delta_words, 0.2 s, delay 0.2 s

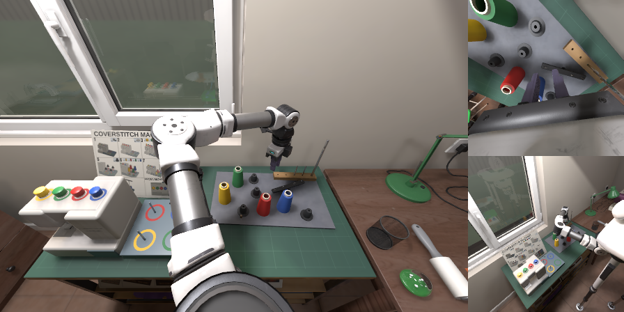R 170 498 496, 0 100 -1, 64 1 77, 26. Base. Head 0 42. Camera 659, 0 67 74, 100 0 0

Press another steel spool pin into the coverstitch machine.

R right 86 down 21 away 44 cw 1 B500500500
